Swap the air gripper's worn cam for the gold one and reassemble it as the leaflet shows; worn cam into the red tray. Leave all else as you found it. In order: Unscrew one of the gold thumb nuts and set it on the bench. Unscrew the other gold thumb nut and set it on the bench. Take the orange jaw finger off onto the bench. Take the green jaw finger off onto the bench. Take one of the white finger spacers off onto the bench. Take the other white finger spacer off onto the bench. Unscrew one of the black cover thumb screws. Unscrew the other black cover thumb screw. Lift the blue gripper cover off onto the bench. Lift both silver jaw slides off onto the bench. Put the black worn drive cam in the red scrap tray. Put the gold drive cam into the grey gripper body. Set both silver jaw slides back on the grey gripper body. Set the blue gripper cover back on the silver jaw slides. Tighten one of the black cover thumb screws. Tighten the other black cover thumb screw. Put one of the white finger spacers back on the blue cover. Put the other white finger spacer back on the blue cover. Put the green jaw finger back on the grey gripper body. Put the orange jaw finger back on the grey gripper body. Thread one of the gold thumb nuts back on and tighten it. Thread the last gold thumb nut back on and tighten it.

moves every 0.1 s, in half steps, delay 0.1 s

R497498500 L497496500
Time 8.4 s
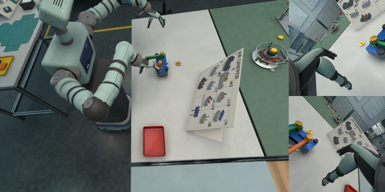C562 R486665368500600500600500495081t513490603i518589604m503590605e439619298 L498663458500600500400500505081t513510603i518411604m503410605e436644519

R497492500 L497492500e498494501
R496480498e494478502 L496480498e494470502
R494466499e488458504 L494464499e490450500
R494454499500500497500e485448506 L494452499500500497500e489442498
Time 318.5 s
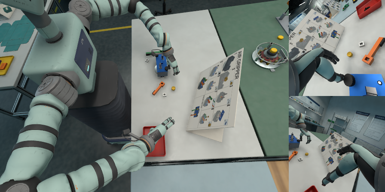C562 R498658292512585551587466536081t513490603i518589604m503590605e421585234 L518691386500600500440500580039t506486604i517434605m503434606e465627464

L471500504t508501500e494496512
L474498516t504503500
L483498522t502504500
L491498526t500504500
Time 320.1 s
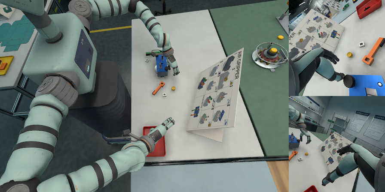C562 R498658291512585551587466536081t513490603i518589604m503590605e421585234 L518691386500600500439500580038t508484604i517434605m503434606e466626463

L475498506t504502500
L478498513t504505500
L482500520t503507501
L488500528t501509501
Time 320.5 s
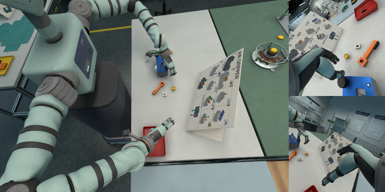C562 R498658291512585551587466536081t513490603i518589604m503590605e421585234 L514691386500600500439500579033t513479603i517434605m503434606e464627466

L498500531t498510501
L507498527t495510501
L517498520t493508500
L524498510t492504500
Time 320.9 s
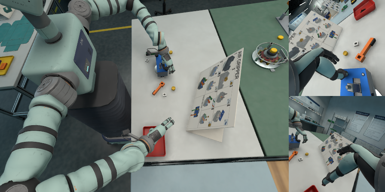C562 R497658291512585551587466536081t513490603i518589604m503590605e421585234 L513691390500600500439500579042t519488605i517434605m503434606e462626469

L524498500t493500500
L522498489t495497500
L514496482t498494500
L505496477t500493500
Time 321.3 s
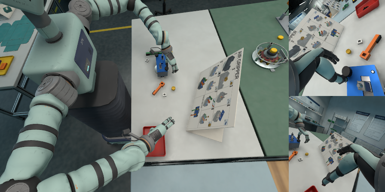C562 R498658292512585551587466536081t513490603i518589604m503590605e421585234 L518692391500600500439500579048t510494605i517434605m503434606e464626466

L497496478t502492500
L488496479t505492500
L480498485t507494500
L473498492t508497500
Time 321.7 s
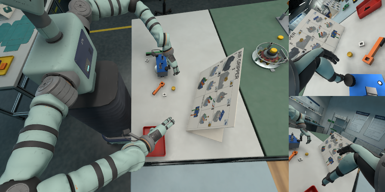C562 R498658292512585551587466536081t513490603i518589604m503590605e421585234 L518691386500600500440500580040t506486604i517434605m503434606e466626463

L472498505t507501500
L476498515t505503500
L483500522t502505501
L491498526t500505501
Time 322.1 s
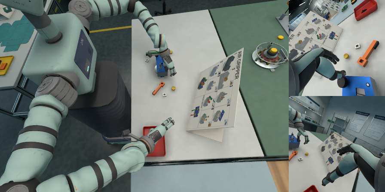C562 R497658291512585551587466536081t513490603i518589604m503590605e421585234 L513691386500600500439500580035t516482604i517434605m503434606e464627466

L499498526t498506501
L504498527t495506500
L497500527t493505500
L489500525t491503500
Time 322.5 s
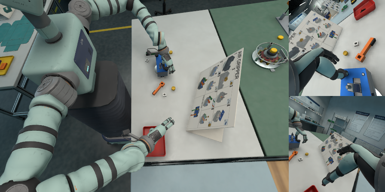C562 R497658291512585551587466536081t513490603i518589604m503590605e421585234 L513691391500600500439500579041t520487605i517434605m503434606e462626469

L489498515t495500500
Lt499498500
hold
Lt501498500
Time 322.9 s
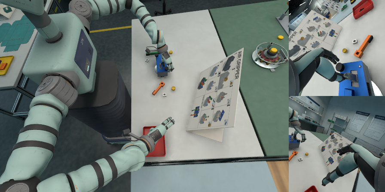C562 R498658292512585551587466536081t513490603i518589604m503590605e421585234 L511692394500600500439500579042t511489605i517434605m503434606e460625472

L500498500t501499500
L507498493
L516496484
L519496489
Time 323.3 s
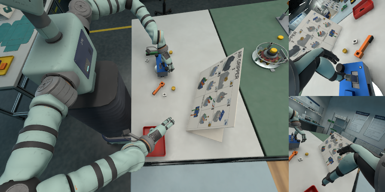C562 R497658291512585551587466536081t513490603i518589604m503590605e421585234 L512692393500600500439500580041t512487605i517434605m503434606e461626471

L520496498
L522496497t499495500
L522496489t499492500
L515496480t500490499
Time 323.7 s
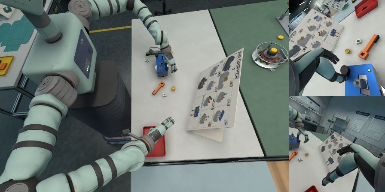C562 R497658292512585551587466536081t513490603i518589604m503590605e421585234 L516692392500600500439500580047t513494605i517434605m503434606e463626467

L509498474t502489499
L497498475t504490499
L485496476t505493500
L480496485e502498496
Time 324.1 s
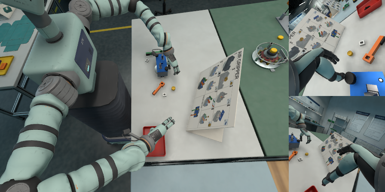C562 R498658291512585551587466536081t513490603i518589604m503590605e421585234 L519692387500600500439500580037t510484604i517434605m503434606e466626464

L475496496t501503501e498496504
L468498500t499505501
L465500505
L472498520
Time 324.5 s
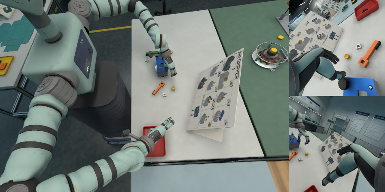C562 R497658291512585551587466536081t513490603i518589604m503590605e421585234 L514691385500600500439500579037t513484604i517434605m503434606e465626464

L483498534t500502500
L495498541
L506498540500500500500
L506500525500494500500
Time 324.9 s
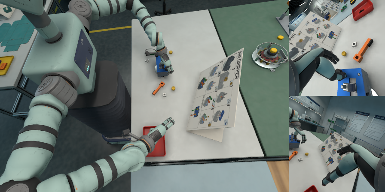C562 R498658291512585551587466536081t513490603i518589604m503590605e421585234 L510692391500600500439500579040t513487605i517434605m503434606e461625470

L500500507500490500500
L498496501
L498496501500498500500
hold
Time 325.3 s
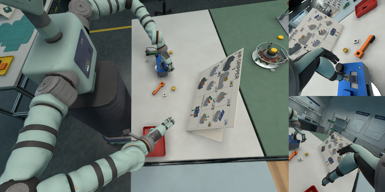C562 R498658291512585551587466536081t513490603i518589604m503590605e421585234 L511692394500600500436500577041t513487605i517434605m503434606e460625471

hold
Lt500497500i501502501m500503500
Lt500491500i501508501m500509500
Lt500488500i500512500m500513500
Lt500496500i500505500m500504500
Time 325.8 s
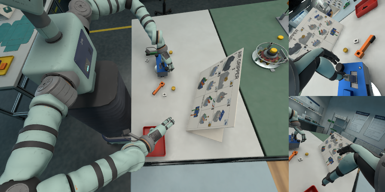C562 R498658291512585551587466536081t513490603i518589604m503590605e421585234 L511692394500600500435500576035t513484605i518437606m503437606e460625471

Lt500494499i500505499m500502499
Lt501491497i500505498m500501498
Lt501488497i499507498m500503499
Lt501490497
L497496500500506500500t500490497
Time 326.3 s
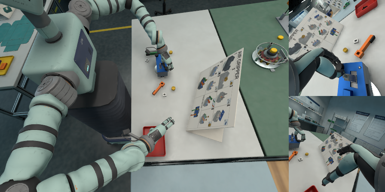C562 R497658292512585551587466536081t513490603i518589604m503590605e421585234 L511692394500600500436500576020t513477604i518445605m503445604e460625472

L497498500500538500500i500506498
L500498503502572499500t500489497i500508498m500503499
L500496503502588499500
L498496501500596500500
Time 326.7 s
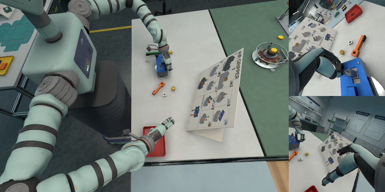C562 R498658291512585551587466536081t513490603i518589604m503590605e421585234 L511692394500600501460499591019t513477604i518445605m503445605e462623470

L498496501498598501500
L498496501498598501500
L497496500500598500500
L497496500502598499500
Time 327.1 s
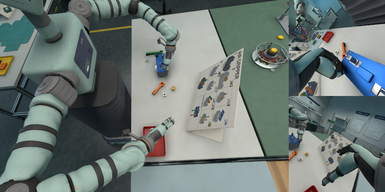C562 R498658292512585551587466536081t513490603i518589604m503590605e421585234 L511692394501600500532500595019t513477604i518445605m503445605e467629460

L497496500503598500500
L497496500503598500500
L497496500502566499500
L497496502502526499500
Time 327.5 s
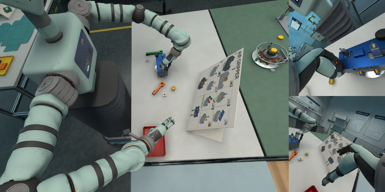C562 R498658291512585551587466536081t513490603i518589604m503590605e421585234 L511692394500600499588500548019t515477604i517445605m503446604e475629441

Lt496489497
hold
hold
hold
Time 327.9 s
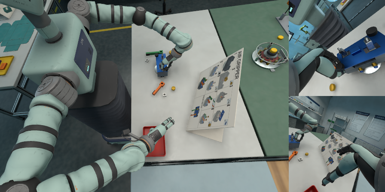C562 R498658291512585551587466536081t513490603i518589604m503590605e421585234 L511692394500600499593500538018t515477604i517445605m503447604e475629438

Lt498494499i500505499
Lt500499500i500501500m500501500
Lt500501500i500499500m500499500
L498496501t500501500i500499500m500498500
Lt499502500i500498500m500497500
Lt500502500i500497500m500497500
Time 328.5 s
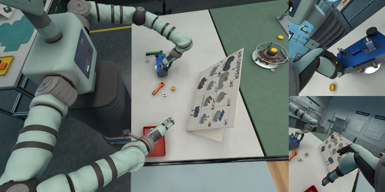C562 R498658291512585551587466536081t513490603i518589604m503590605e421585234 L511692394501600500593500538022t515478604i518443606m503446604e475629437

Lt500504500i500496500m500496500
Lt499503500m500496501
Lm500496501
Lt498501500
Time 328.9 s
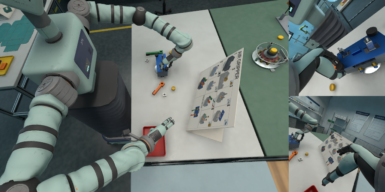C562 R498658291512585551587466536081t513490603i518589604m503590605e421585234 L511692394501600500593499538029t515481604i518439606m503441605e475629437

L497498502500486500500
L497498502500450500500t499501500e491498543
L497498502500422500500
L497496502500414500500
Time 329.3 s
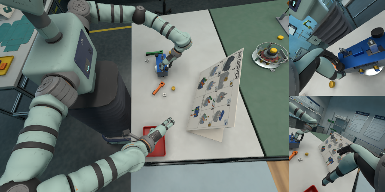C562 R498658291512585551587466536081t513490603i518589604m503590605e421585234 L511692394501600501585499553031t513482604i518439606m503439605e474628442

L498496504497412500500
L497498502497410500500
L497496502497410500500e465488569
L498496501499410498500
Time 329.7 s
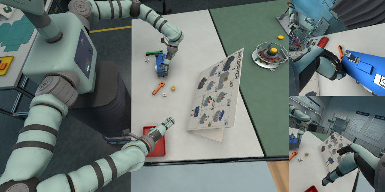C562 R498658292512585551587466536081t513490603i518589604m503590605e421585234 L511692394500600501533499594032t513483604i518439606m503439605e467629459

L498498501500410500500
L498498501499414498500
L497496500497428500500
L497494500497460500500
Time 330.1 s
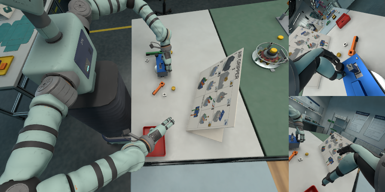C562 R497658291512585551587466536081t513490603i518589604m503590605e421585234 L511692394501600502466498594032t513483604i518439606m503439605e463622469

hold
hold
hold
L498498501
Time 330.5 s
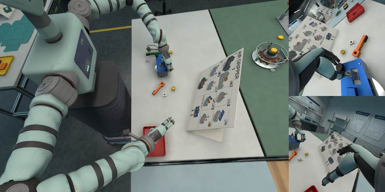C562 R498658291512585551587466536081t513490603i518589604m503590605e421585234 L511692394500600501450500586032t513483604i518439606m503439605e462620470

Lt500496500i500505500m500504500
Lt500495500i500506500m500505500
Li500507500m500505500
Lt500496500i500506500m500505500
Lt500498499i500503499m501501499
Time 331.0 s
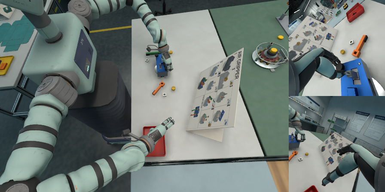C562 R498658291512585551587466536081t513490603i518589604m503590605e421585234 L511692394500600501450500587023t513479605i518444606m503443605e462620470

Lt501484495i500511496m501504498
Lt503472489i499519492m501507496
Lt504467485i499522490m500510496
L498496501500504500500i499522490m500508497
L498498501500516500500t504467485i500524490m500509497
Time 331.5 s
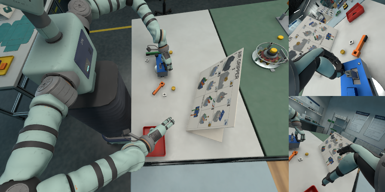C562 R498658291512585551587466536081t513490603i518589604m503590605e421585234 L511692394500600501450500587017t513476604i517446605m504447604e462620470

L498498501500528500500
L500498503500532500500
L498498501498534501500t502469486i501524490
L498498501500534500500t501471487i501523490m501507497
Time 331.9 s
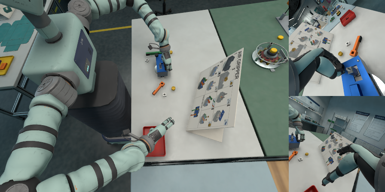C562 R498658291512585551587466536081t513490603i518589604m503590605e421585234 L511692394500600501466499594017t515476604i516446605m503448604e463621469

L497498500499534498500t499472488i500521491
L496498501499534498500t498474489i498519492m501506498
L496498501500534500500t498475490i497518493m500505498
L496498501500534500500t497476491i497517493
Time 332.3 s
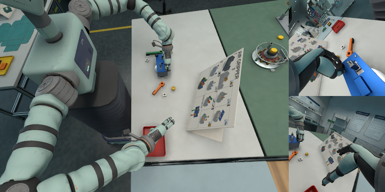C562 R498658291512585551587466536081t513490603i518589604m503590605e421585234 L511692394501600500492500600016t516476604i520447605m504448604e464625467

L496498501500534500500t497477491
L497498500500534500500t497478491
L497498500500534500500t496478492
L497498500500534500500e516500471
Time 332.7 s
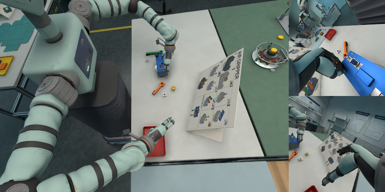C562 R498658291512585551587466536081t513490603i518589604m503590605e421585234 L511692394500600500518500598016t516476604i518446605m503448604e466628463

L496498501502530499500t495477491
L496498501502516499500
hold
L497498502t494475490i499518493
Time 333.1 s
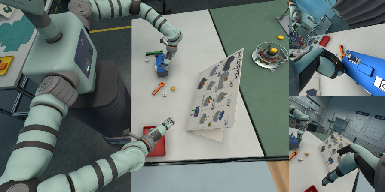C562 R498658291512585551587466536081t513490603i518589604m503590605e421585234 L511692394501600500536500593016t517476604i518447605m503449604e468627459

hold
L497498502500506500500t495472487i498521491m501506497
L497498502500518500500t495471487m501507497
L497498500500528500500i500522491
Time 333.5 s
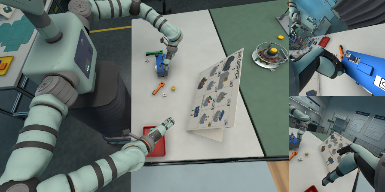C562 R497658291512585551587466536081t513490603i518589604m503590605e421585234 L511692394500600500540500592016t517476604i514446605m502448604e468628458

L500498500502530499500t494471487i504523490
L500498500502528499500
L498498501500516500500
Lt491471486
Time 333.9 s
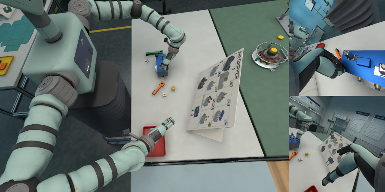C562 R498658291512585551587466536081t513490603i518589604m503590605e421585234 L511692394500600500558500582015t518475604i516446605m503449604e471628453

hold
hold
L498498501500516500500
L498498501502530499500t490471486
L498498501502532499500
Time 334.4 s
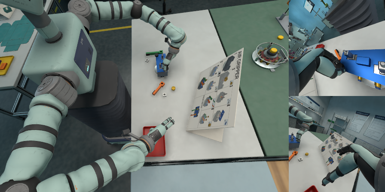C562 R497658291512585551587466536081t513490603i518589604m503590605e421585234 L511692394500600499561500579015t518475604i516446605m503448604e471628451

L498498501500530500500t488471486
L498498501500520500500
hold
L498498501500504500500
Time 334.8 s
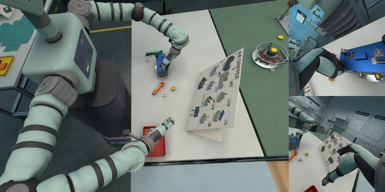C562 R498658291512585551587466536081t513490603i518589604m503590605e421585234 L511692394500600500575500566015t518475604i516446605m503448604e473628446

hold
hold
L498498501500516500500t487471486m502508496
L498498501500530500500
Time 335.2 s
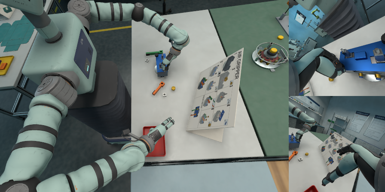C562 R497658291512585551587466536081t513490603i518589604m503590605e421585234 L511692394500600500577500564015t518475604i516446605m503448604e473628446

L498498501502534499500
L498498501502532499500
L498498501500520500500
hold
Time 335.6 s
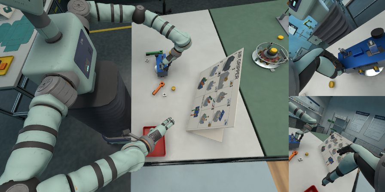C562 R497658291512585551587466536081t513490603i518589604m503590605e421585234 L511692394500600500589500546015t519475604i516446605m504448604e475628440

hold
Lt491477490i501519492m500506497
Lt495492498i501506498m500502499
Lt500501500i500499500m500499500
Lt499502500i500499500m500498500
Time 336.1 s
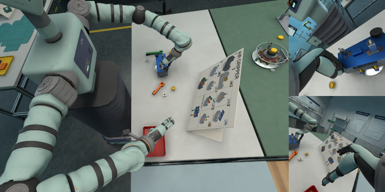C562 R497658291512585551587466536081t513490603i518589604m503590605e421585234 L511692394500600500589500546016t520475604i516445605m504448604e475628439

Lt498502500i500499500m500498500
Lt498502500i500498500m500498500
Lt497506500i500495499m500494500
Lt495507501i501495500m500494501
